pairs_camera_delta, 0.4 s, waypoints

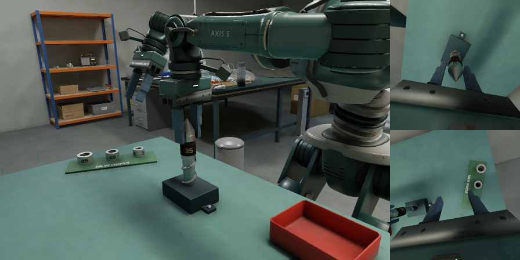R -164 -94 760, -37 93 -3, -60 -21 77, 59. L -15 10 601, 3 96 28, -65 23 -72, 41. Base. Camera 333, -3 -96 -28

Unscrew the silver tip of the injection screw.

R: position x=+0 y=+0 z=+0 | L: position x=+0 y=+0 z=+0 rotation rx=+1.0 ry=+48.5 rz=+14.1 | base forward=+0 left=+0 turn_left=+0.0
